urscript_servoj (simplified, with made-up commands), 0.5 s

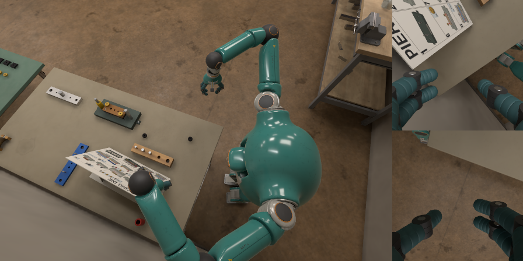R joints 78 114 -52 131 115 -89 36, 294 -367 1068, 0 0 -100, 100 8 0, 38, tips 0 -28 146, 12 27 147, -12 27 147. L joints 114 62 -73 88 -69 103 -94, 481 183 1159, 0 0 -100, -84 -53 0, 48, tips 0 33 146, 12 -32 147, -12 -32 146. Torso joints 472. Base. Camera 302 265 1983, 6 -40 -92, -100 -8 -2
right: servoj([1.3612, 1.9823, -0.9084, 2.2849, 2.0060, -1.5578, 0.6276])
right: rq_move(179)
right: set_thumb([0.000, -0.028, 0.146])
right: set_index([0.012, 0.027, 0.147])
right: set_middle([-0.012, 0.027, 0.147])
left: servoj([1.9926, 1.0788, -1.2694, 1.5281, -1.2063, 1.8063, -1.6365])
left: rq_move(158)
left: set_thumb([0.000, 0.033, 0.146])
left: set_index([0.012, -0.032, 0.147])
left: set_middle([-0.012, -0.032, 0.146])
set_torso([0.472])
set_base([0.000, 0.000, 0.0000])

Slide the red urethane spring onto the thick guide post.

right: servoj([1.3625, 1.9816, -0.9070, 2.2836, 2.0066, -1.5593, 0.6279])
right: rq_move(178)
right: set_thumb([0.000, -0.027, 0.145])
left: servoj([2.0563, 1.0429, -1.3491, 1.2701, -1.2203, 1.8517, -1.9439])
left: set_index([0.012, -0.032, 0.146])
